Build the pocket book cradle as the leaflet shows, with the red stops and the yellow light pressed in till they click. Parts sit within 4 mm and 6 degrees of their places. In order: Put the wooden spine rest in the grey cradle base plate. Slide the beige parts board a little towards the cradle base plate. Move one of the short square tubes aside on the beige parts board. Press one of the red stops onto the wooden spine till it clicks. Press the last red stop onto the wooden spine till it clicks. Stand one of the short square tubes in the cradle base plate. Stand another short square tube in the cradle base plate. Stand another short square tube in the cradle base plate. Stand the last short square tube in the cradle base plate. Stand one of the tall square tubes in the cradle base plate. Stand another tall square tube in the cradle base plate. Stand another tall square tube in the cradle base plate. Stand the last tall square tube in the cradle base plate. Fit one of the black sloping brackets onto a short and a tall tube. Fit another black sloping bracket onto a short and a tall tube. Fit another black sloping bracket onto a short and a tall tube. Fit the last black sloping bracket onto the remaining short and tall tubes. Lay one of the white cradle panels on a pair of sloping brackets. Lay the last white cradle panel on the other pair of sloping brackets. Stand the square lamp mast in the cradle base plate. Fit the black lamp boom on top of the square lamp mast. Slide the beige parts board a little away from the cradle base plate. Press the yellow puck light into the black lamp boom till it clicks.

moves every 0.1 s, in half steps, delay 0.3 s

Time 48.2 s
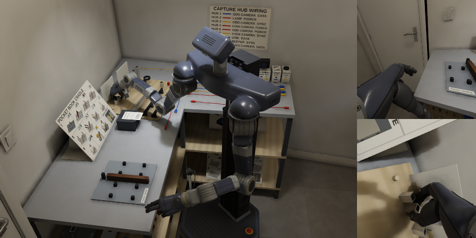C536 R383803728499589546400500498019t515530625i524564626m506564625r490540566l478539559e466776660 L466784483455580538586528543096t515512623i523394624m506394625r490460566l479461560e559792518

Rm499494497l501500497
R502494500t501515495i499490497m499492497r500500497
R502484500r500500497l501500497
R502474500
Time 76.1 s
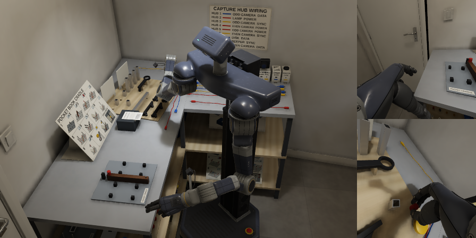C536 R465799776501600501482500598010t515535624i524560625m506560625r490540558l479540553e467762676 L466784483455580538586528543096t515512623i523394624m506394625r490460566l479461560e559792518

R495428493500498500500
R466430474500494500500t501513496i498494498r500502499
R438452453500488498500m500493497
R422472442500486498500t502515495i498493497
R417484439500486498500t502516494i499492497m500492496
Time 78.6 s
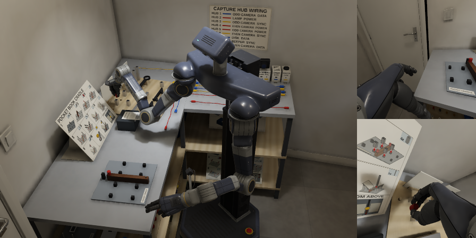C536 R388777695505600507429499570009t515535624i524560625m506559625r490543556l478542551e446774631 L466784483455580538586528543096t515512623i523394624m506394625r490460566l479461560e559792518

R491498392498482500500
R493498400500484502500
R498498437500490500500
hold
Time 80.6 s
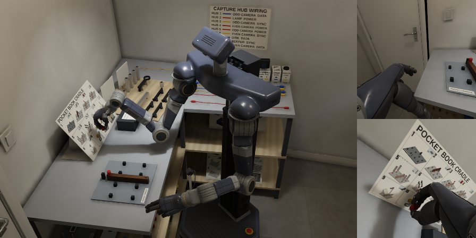C536 R382777613498600507404496529009t515535624i524560625m506559625r490543556l478542551e462784607 L466784483455580538586528543096t515512623i523394624m506394625r490460566l479461560e559792518

R560508411496478499500
R565510416496478499500
R573510423496480499500
R578510428496480499500
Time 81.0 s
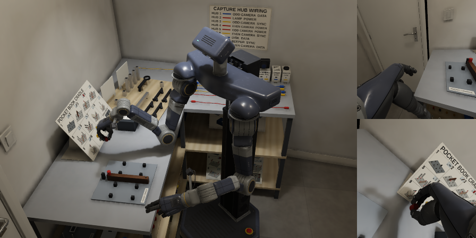C536 R392779591496600506401495513009t515535624i524560625m506559625r490543556l478542551e468786604 L466784482455580538586528543096t515512623i523394624m506394625r490460566l479461560e559792518

R582510431496480499500
R585510433496480499500
R583510435496480499500
R584512437496478499500
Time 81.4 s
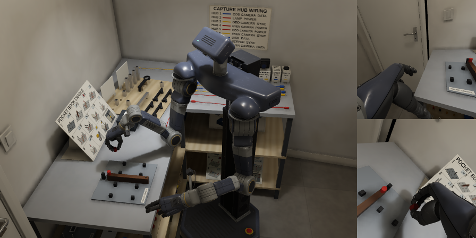C536 R407781573496600502400496497009t515535624i524560625m506559625r490543556l478542551e476789604 L466784482455580539586528543096t515512623i523394624m506394625r490460566l479461560e559792518

R585512437496478499500
R585512437496480499500
R582512437496482499500
R573516445495482497500
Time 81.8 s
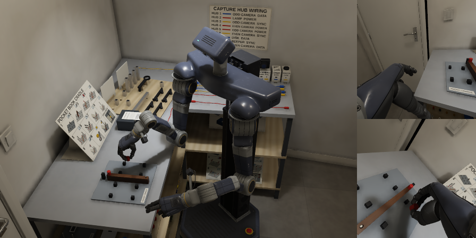C536 R425784558496600499402496481009t515535624i524560625m506559625r490543556l478542551e483791606 L466784482455580539586528543096t515512623i523394624m506394625r490460566l479461560e559792518

R546532465496488499500
R522542486
R508530498500498498500
hold
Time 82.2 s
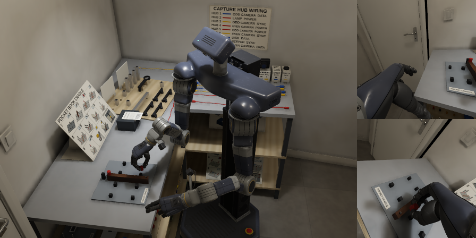C536 R442787544497600495405496468009t515535624i524560625m506559625r490543556l478542551e487792607 L466784482455580539586528543096t515512623i523394624m506394625r490460566l479461560e559792518

hold
hold
hold
hold
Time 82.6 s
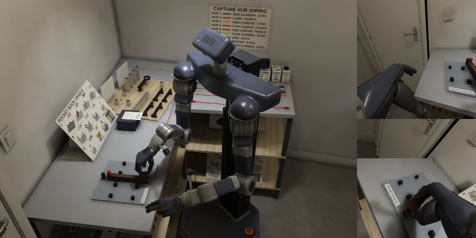C536 R445793542498600495406496465009t515535624i524560625m506559625r490543556l478542551e490793611 L466784482455580539586528543096t515512623i523394624m506394625r490460566l479461560e559792518

R498498502
hold
Rt502516494i498490496
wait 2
R501500504500500502500
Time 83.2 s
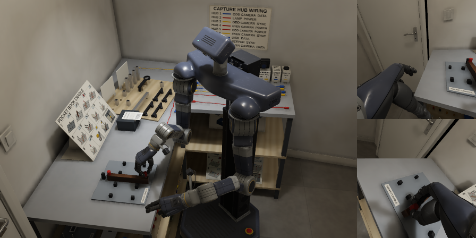C536 R445793542498600495406496465009t515535624i524560625m506559625r490543556l478542551e490793611 L466784482455580539586528543096t515512623i523394624m506394625r490460566l479461560e559792518

R501504504
R501506504500500502500t502514495i498493497m500494497
R501506506t501511497i499494498m500495498r500500499
R501506506500502502500
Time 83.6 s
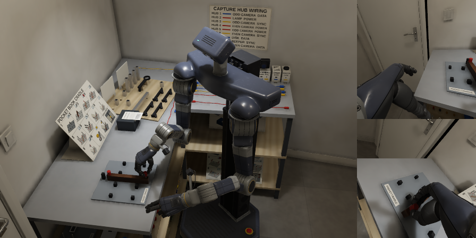C536 R444793542497600495406496465009t514535624i524559625m506559625r490543556l478542551e490793611 L466784482455580539586528543096t515512623i523394624m506394625r490460566l479461560e559792518

R501506504i499494498
R502508502
R502510502
R500510502
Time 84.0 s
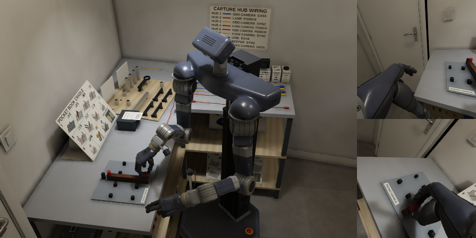C536 R444794543496600495406495466010t514534624i524559625m506559625r490543556l478542551e491793613 L466784482455580539586528543096t515512623i523394624m506394625r490460566l479461560e559792518

R500508502
R500508502
R500510502
R501510504t502513496
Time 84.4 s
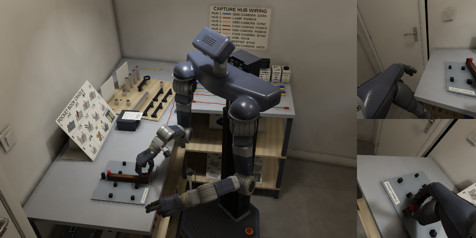C536 R445796543496600495406495466010t514534624i524559625m506559625r490543556l478542551e491793614 L466784482455580539586528543096t515512623i523394624m506394625r490460566l479461560e559792518

R501514504t502515495i498493497m500493497
R500518502t502516494i498492497
R500520502t502517494i498491497m499492497
R503520504
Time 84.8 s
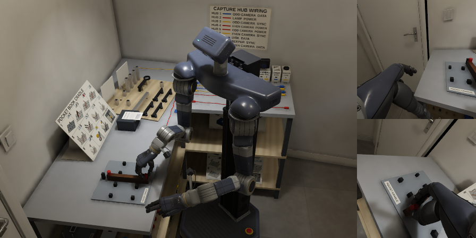C536 R444798543496600495406494466010t514535624i524559624m506559625r490543556l478542551e492794615 L466784482455580538586528543096t515512623i523394624m506394625r490460566l479461560e559792518

R498500500500500500500t503518493i499493498
R498500500
hold
hold
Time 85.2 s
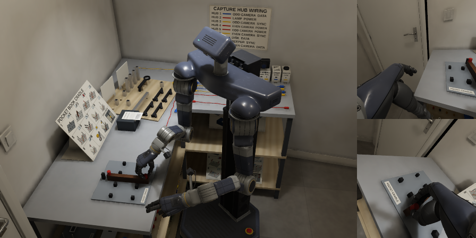C536 R444798542495600494406493466009t514535624i523559624m506559624r490543556l478542551e492794615 L466784483455580538586528543096t515512623i523394624m506394625r490460566l479461560e559792518

hold
hold
R500500502
hold
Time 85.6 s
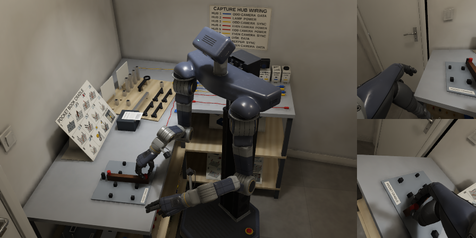C536 R444798542495600494406494466009t514535623i524559625m506559625r490543556l478542551e492794615 L466784482455580539586528543096t515512623i523394624m506394625r490460566l479461560e559792518

hold
hold
hold
R500500502
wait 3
Rt502512497i499495499m500495498
Rt500503500i500499500m500499500
Rt500499500i500501500m500501500
R500500502t500498500i500502500m500502500
Rt500497499i500504499m500503499
Rt500495500i500506500m500506500r500500501l500500501
Rt501494500m500506500r500498504l500499504
Rr500499504l500499503
Rr500498506l501498505
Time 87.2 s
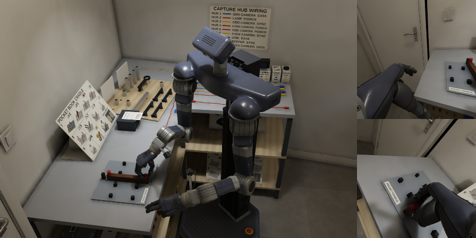C536 R444798542495600495406494466016t514532623i524563625m506562625r490543556l478542551e492794615 L466784482455580539586528543096t515512623i523394624m506394625r490460566l479461560e559792518

Rm501501500l500500503
R500492502r500500504l500500503
R500474502i500501500r500500502l500500502
R497454507t500494501i500506501m500506501r500500502
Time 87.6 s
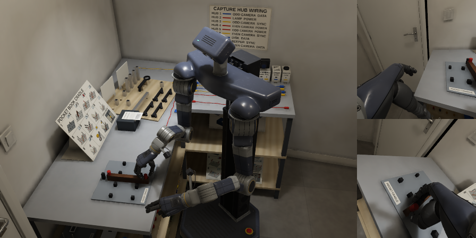C536 R444798542495600495406494466025t515527624i524567625m506567625r490541561l478540556e492794615 L466784482455580539586528543096t515512623i523394624m506394625r490460566l479461560e559792518

R486444523502502502500i500506500r500500502
R472444546503506506500r500500502l501500501
R460458569505510507500t500498500
R452472587507512507500
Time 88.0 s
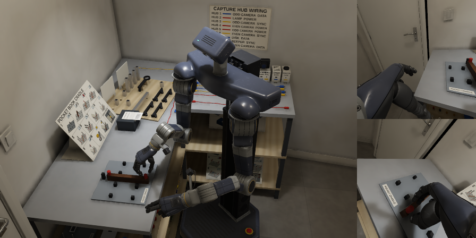C536 R444791543495600495406493466032t515524624i524570626m506571625r490540565l478540558e490793612 L466784482455580539586528543096t515512623i523394624m506394625r490460566l479461560e559792518

R448476591508512509500l500499501
R448476591506512509500
R448476590508510509500
R450476589508510509500
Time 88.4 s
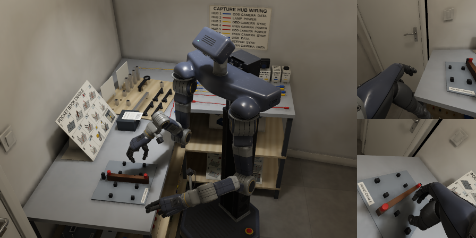C536 R434782559490599499404490473037t515521624i524573625m506573626r490541566l479540559e489793611 L466784482455580539586528543096t515512623i523394624m506394625r490460566l479461560e559792518

R450476589508512509500
R448476590508512509500
R448476590508512511500
R450476591506512511500
